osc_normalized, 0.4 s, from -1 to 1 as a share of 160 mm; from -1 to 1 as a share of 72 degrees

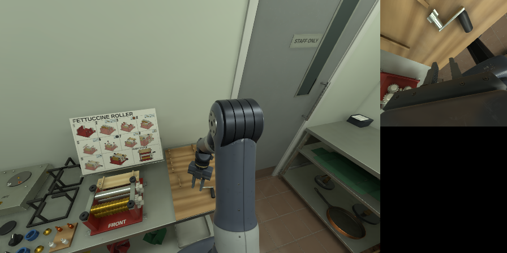R 377 4 102, -28 22 -93, -59 -81 -2, 30. Base. Camera 26 132 749, 78 -20 -59, -25 -97 0

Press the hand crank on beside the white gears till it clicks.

[0.013, -0.472, -0.202, -0.098, -0.209, 0.251, 0.45, 0.000, 0.000, 0.000]
